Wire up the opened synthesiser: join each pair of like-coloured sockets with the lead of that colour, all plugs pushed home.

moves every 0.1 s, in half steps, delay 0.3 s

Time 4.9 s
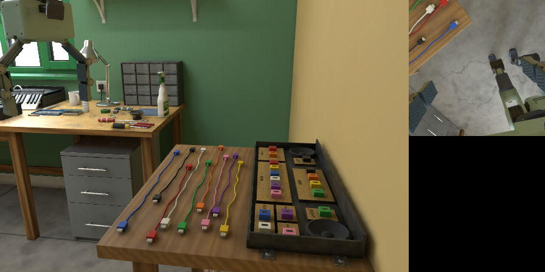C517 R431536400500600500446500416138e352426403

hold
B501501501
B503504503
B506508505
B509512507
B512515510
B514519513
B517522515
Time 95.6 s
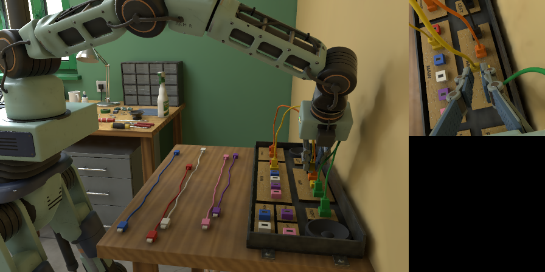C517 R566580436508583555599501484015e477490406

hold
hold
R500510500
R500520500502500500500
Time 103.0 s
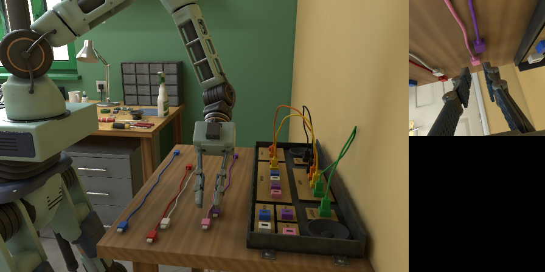C517 R502589410488564424599501485024e472466474

hold
R500502498500498500476
hold
hold
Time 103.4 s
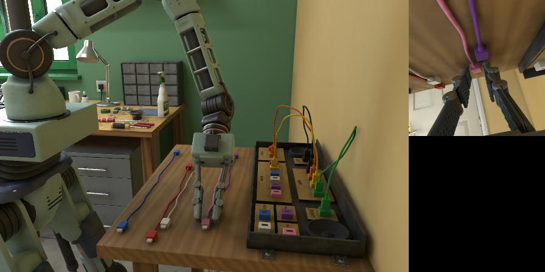C517 R501594406488564424599501486024e474470474

hold
hold
hold
hold
hold
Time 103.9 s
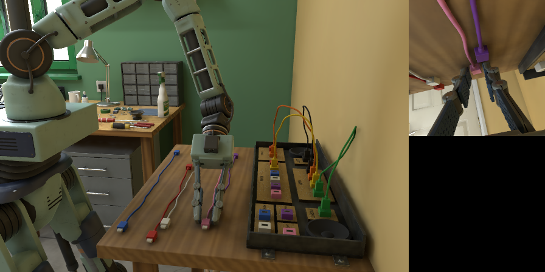C517 R501594406489564424599501486024e474470474

hold
hold
hold
hold
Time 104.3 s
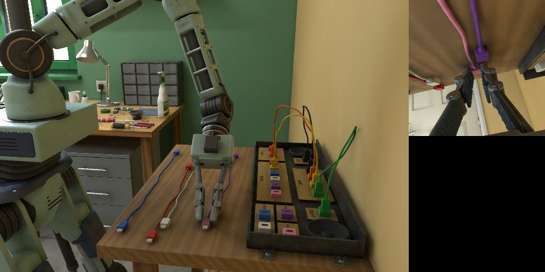C517 R501594406489564424599501486015e474470474

R500474500516500498500
R502448500533502494500
R505438495547502492500
R515442488554502493500
R528458480556500493500
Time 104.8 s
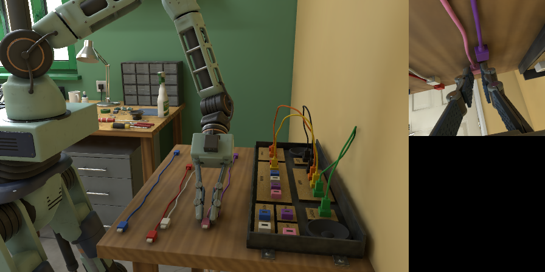C517 R501592406489567426599501487015e473466472

R537474471557500491500
R544484466557500491500e468488377
R548490466557500491500e479510384
R552494465559500490500e481530369
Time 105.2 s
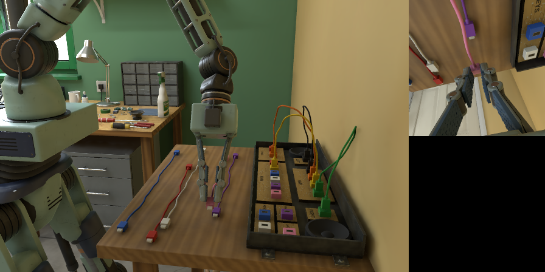C517 R504581404493590456599500486015e460446446

R550494461559500490500
R550490461561502488500
R550490465559502489500
R550492463559502489500
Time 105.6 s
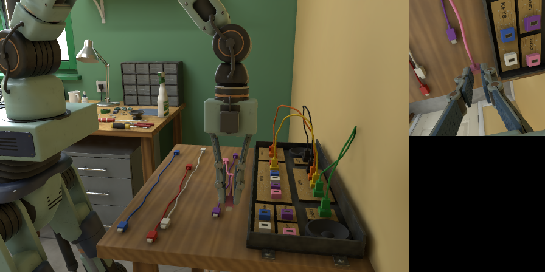C517 R514579397499600496599501485015e455447420

R550494463559500489500
R554506465551500490500
R557520471539502493500
R554524481522502497500
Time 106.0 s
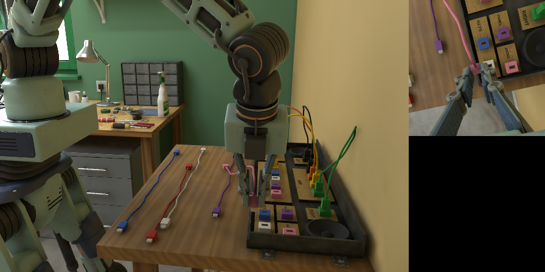C517 R524577389505592538599501484015e453464393

R547520490
R528510498
hold
R502500500
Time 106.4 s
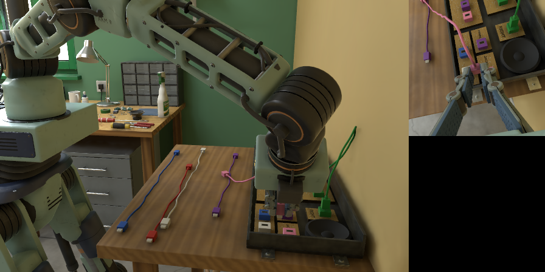C517 R536580383510577563599501484015e459493383

hold
hold
hold
hold
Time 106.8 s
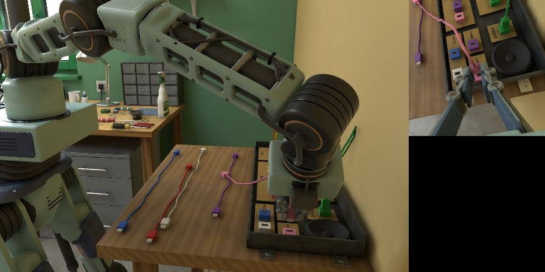C517 R539581382510577563599500484015e462498384

R498512500502500500500
R498522500504500498500
R500524498
R500518498
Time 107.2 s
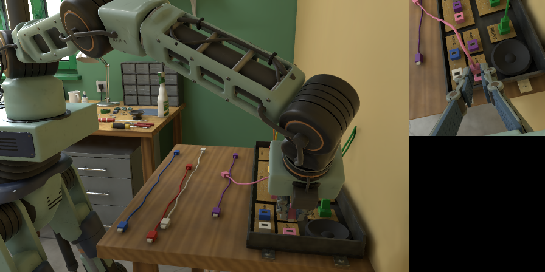C517 R540581383510577563599500484015e462498384

R500514500
R500514500
R500514500
R498516500
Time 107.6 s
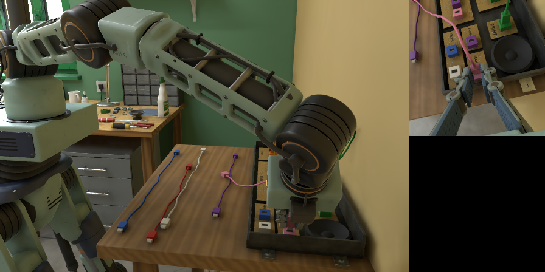C517 R539586383511576564599500484015e462502383

R500520500
R500522500
R500522500
R500526500
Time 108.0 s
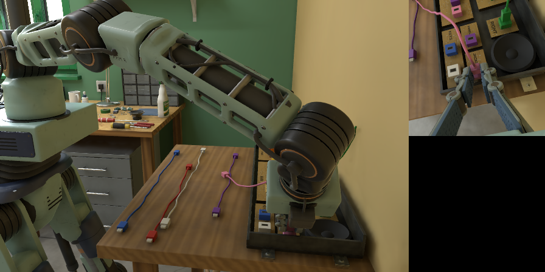C517 R539587382511576564599499484015e463503383

hold
hold
R500522500
R500516500
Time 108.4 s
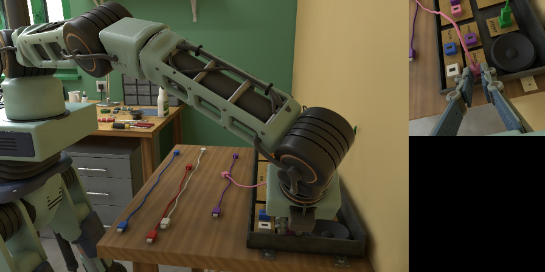C517 R539588382511575565599499484015e463506383

R500510502
R500506502498500502510
R500504500498500502509
hold
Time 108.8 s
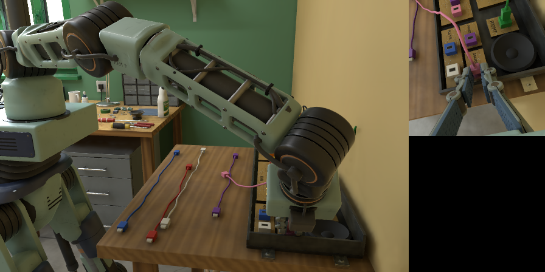C517 R539588382511575565599499484015e463505383

hold
R500498500
R498484496499502496500
R497468492499504490500
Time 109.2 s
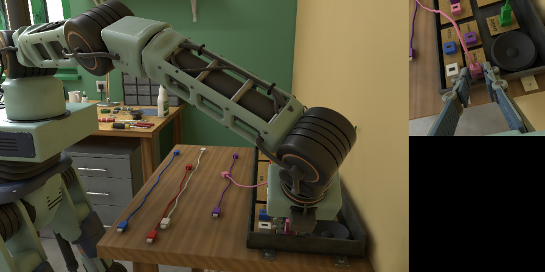C517 R539589383510576564599500484024e463505383

R495458489496506486500
R493460489496508484500
R487460490493516477500
R479464491492524471500
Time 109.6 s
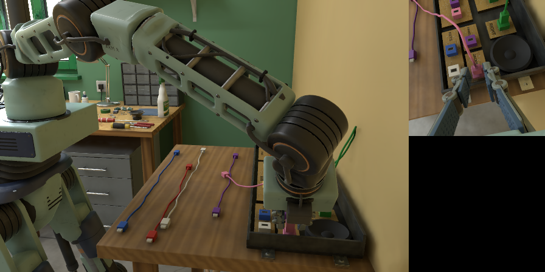C517 R539584381515576563598495482024e460499382

R463466495492526471500
R442476501493526479500
R422482508497528490500
R415486513500526498500
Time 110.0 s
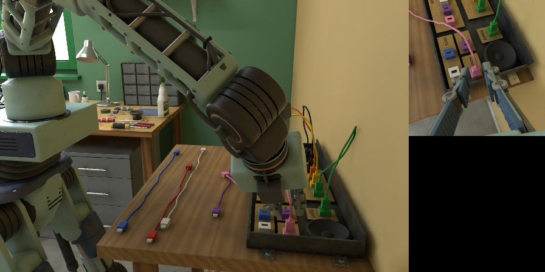C517 R535576379537574556592477470024e446480377

R425490526507528509500
R445492547524536529500
R472492566538544548500
R499494575546548559500
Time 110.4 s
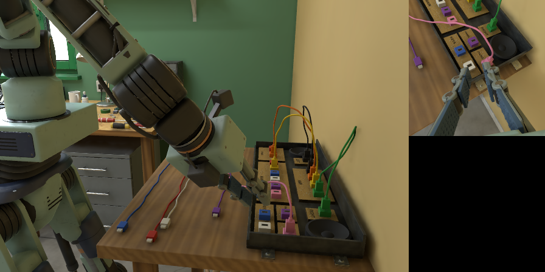C517 R519572381553573544582470452024e424463376

R516494579547550567500
R522494578543550569500
R520492576539550570500
R518492576535550570500
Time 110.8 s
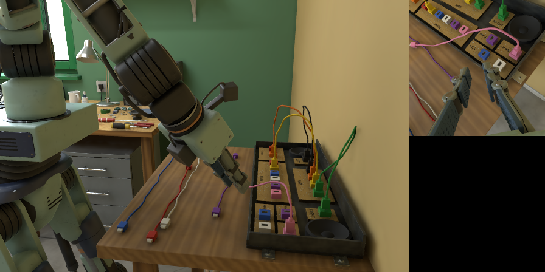C517 R514570395542577549563514423024e427453386

R518494576531550571500
R520494576528552575500
R520492576524552578500
R520492576520550578500
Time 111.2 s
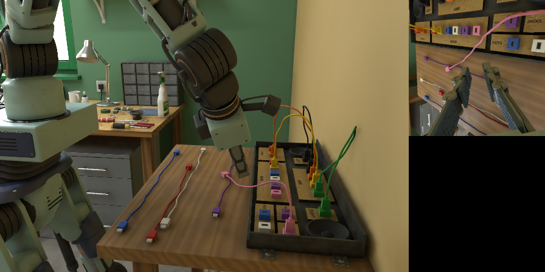C517 R519568411521578558513557419024e444452397

R518496576516550579500
R515502573512548579500
R513514569508548578500
R511536567504548576500
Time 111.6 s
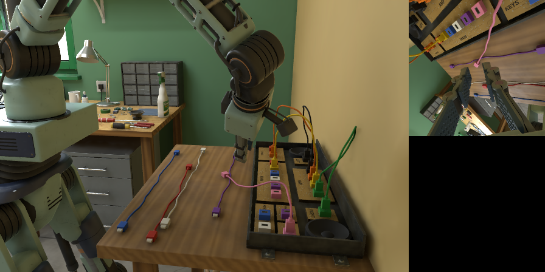C517 R523567428501574567449558436024e458457407

R505552556500542566500
R501556538498532547500
R499544520498520529500
R499520508500510512500
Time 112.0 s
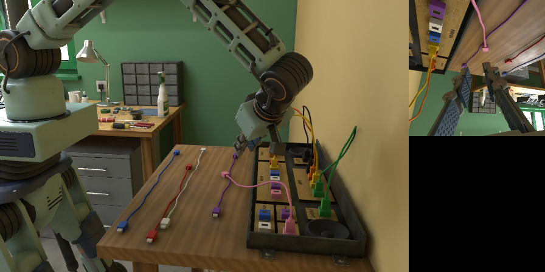C517 R525572443484567573408517465024e471468415

hold
hold
hold
R485508522498494498500
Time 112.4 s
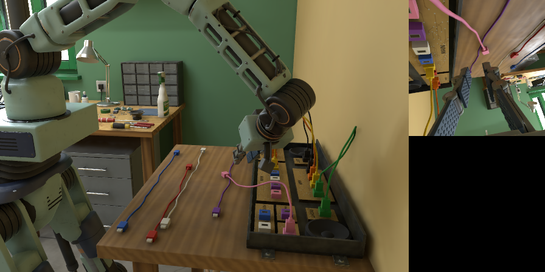C517 R525579447481564574403499477024e476476417

R468516546498488498500
R458522564500486498500
R458528564500486500500
R470536546500488500500
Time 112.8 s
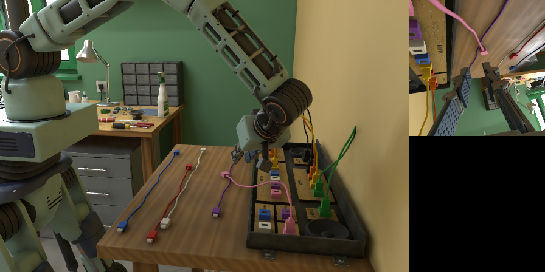C517 R523580450480565573403500474024e476475418

R485540524
R493538509
R499534504
R501530504
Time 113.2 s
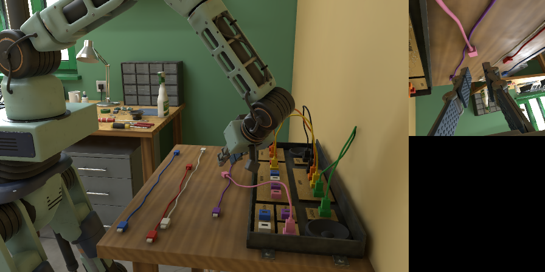C517 R516587461474565571406500465024e477474423

R500524502
R500514502
R500506500500500500476
R500504500
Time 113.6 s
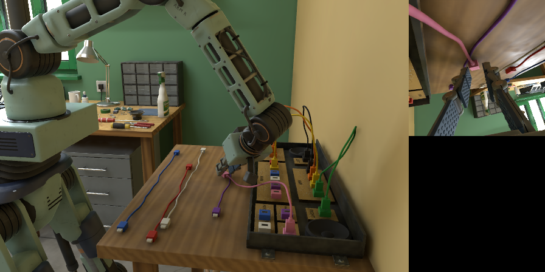C517 R515594462473565571406500465024e480479423

hold
hold
hold
hold
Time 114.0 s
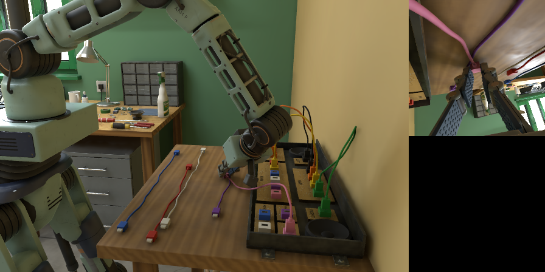C517 R515595462474565572406500465015e480480423

hold
hold
R498478498484502502500
R498452496466504502500
R499436494454506502500
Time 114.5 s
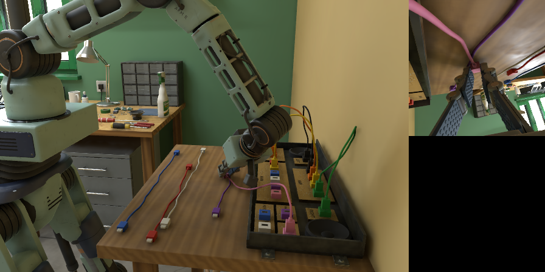C517 R515595462474565572406500465015e480480423

R502436488448508503500
R507454477446512503500
R512472468444512501500e467450591
R513484462445512499500e477470588
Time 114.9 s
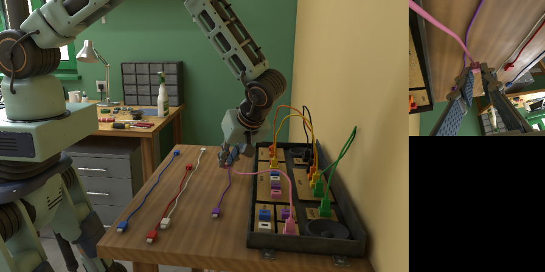C517 R515585461476581554405491470015e475466433

R515490458443514497500
R515494456443514495500
R515494456445514495500
R515494456445514493500
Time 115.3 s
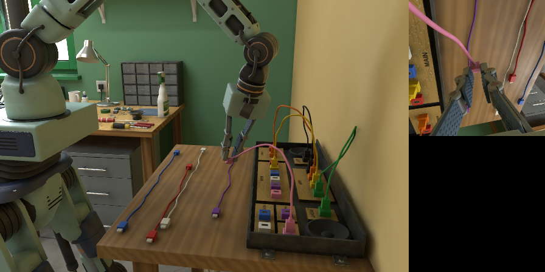C517 R518579453479596520403482485015e468454451

R517494456444514491500
R517494456444512489500
R519494457446512487500
R535500457452510486500
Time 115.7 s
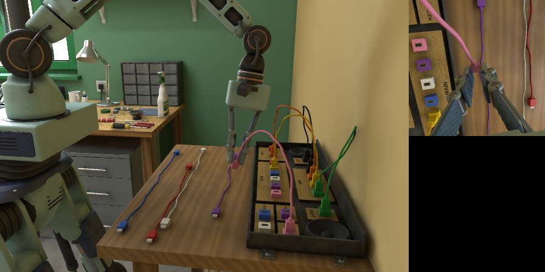C517 R521577444484597482401485503015e465454469

R554508461460508489500
R569518469475506495500
R570520481
R559516487
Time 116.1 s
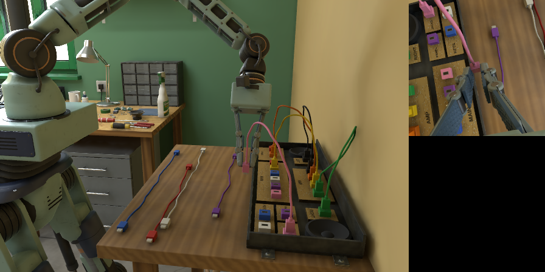C517 R527575435490586449401498515015e464463486

R545510490
R526506497
R508502499500498498500
hold
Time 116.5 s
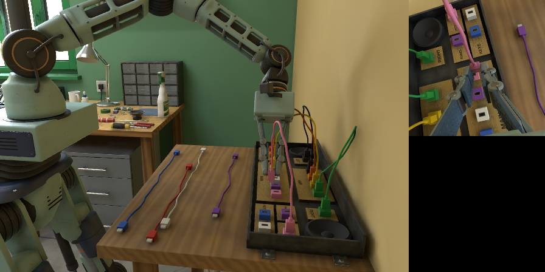C517 R541579431490582443401500517015e473477487

hold
hold
hold
R500512502498500500500
